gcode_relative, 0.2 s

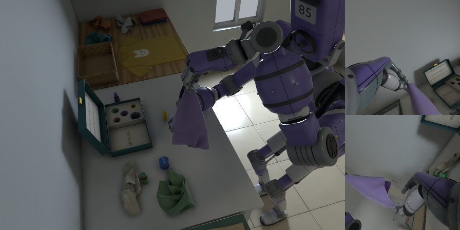R 553 -19 192, -29 88 38, 95 31 0, 26, tips 15 19 124, 15 75 126, 6 43 74, -10 40 66. L 578 99 523, 32 -23 -92, -93 8 -35, 0, tips 15 -42 125, 23 -52 126, 3 -46 125, -13 -47 121. Base. Camera 745 625 971, -14 -68 -72, -97 26 -5

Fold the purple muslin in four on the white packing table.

T1 G91 G1 X0.0 Y0.0 Z0.0 A0.0 B0.0 C0.0 S25.8
